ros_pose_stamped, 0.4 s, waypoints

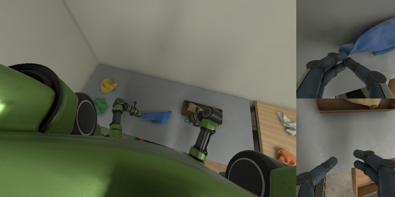R 342 -247 1025, 1 -26 -97, 4 -97 26, 30, tips 0 -24 146, 12 23 146, -12 23 146. L 314 179 873, 4 -35 -94, 0 -94 35, 0, tips 0 6 146, 12 -6 147, -12 -5 147. Base. Head 18 66. Camera 89 18 1823, 39 13 -91, 30 -95 0
right_pose: {position: {x: 0.3416, y: -0.2468, z: 1.0246}, orientation: {x: 0.991, y: 0.019, z: 0.003, w: 0.131}}
right_gripper: {position: 0.0301}
right_thumb: {thumb_x: 0.0000, thumb_y: -0.0243, thumb_z: 0.1457}
right_index: {index_x: 0.0115, index_y: 0.0231, index_z: 0.1465}
right_middle: {middle_x: -0.0115, middle_y: 0.0227, middle_z: 0.1465}
left_pose: {position: {x: 0.3143, y: 0.1786, z: 0.8730}, orientation: {x: 0.984, y: 0.003, z: 0.021, w: 0.176}}
left_gripper: {position: 0.0000}
left_thumb: {thumb_x: 0.0000, thumb_y: 0.0062, thumb_z: 0.1461}
left_index: {index_x: 0.0115, index_y: -0.0061, index_z: 0.1471}
left_middle: {middle_x: -0.0115, middle_y: -0.0051, middle_z: 0.1471}
base: {forward: 0.0000, left: 0.0000, turn_left: 0.000}
head: {pan: 0.310, tilt: 1.145}

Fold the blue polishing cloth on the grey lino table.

right_pose: {position: {x: 0.3417, y: -0.2467, z: 1.0245}, orientation: {x: 0.991, y: 0.019, z: 0.003, w: 0.131}}
right_gripper: {position: 0.0302}
right_thumb: {thumb_x: 0.0000, thumb_y: -0.0242, thumb_z: 0.1458}
right_index: {index_x: 0.0115, index_y: 0.0232, index_z: 0.1464}
right_middle: {middle_x: -0.0115, middle_y: 0.0226, middle_z: 0.1464}
left_pose: {position: {x: 0.3066, y: 0.2317, z: 0.8454}, orientation: {x: 0.979, y: 0.002, z: 0.004, w: 0.206}}
left_thumb: {thumb_x: 0.0000, thumb_y: -0.0037, thumb_z: 0.1416}
left_index: {index_x: 0.0115, index_y: 0.0008, index_z: 0.1443}
left_middle: {middle_x: -0.0115, middle_y: 0.0028, middle_z: 0.1442}
base: {forward: 0.0001, left: 0.0000, turn_left: 0.000}
